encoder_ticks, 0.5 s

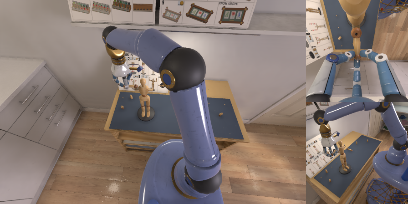R joints -33 29 14 77 -6 74 -104, 442 347 311, -1 1 -100, -87 50 1, 14, tips 0 -14 146, 14 8 146, -13 8 146. Torso joints 576. Base. Camera 12 158 790, 57 5 -82, 9 -100 0
1676,2380,2204,2923,1980,2894,869,14,0,-14,146,14,8,146,-13,8,146,576,0,0,2048

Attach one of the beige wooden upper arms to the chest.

1676,2382,2204,2936,1979,2880,870,0,0,-2,140,-1,-1,137,3,-2,137,576,0,0,2048
